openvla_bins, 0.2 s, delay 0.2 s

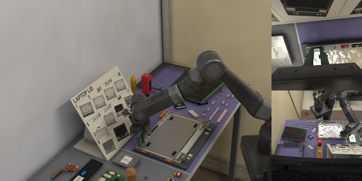R 27 250 1731, 7 85 52, 54 -47 70, 17. Base. Camera 1142, -7 -85 -52

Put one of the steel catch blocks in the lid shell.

128 128 128 128 128 128 75 128 128 128
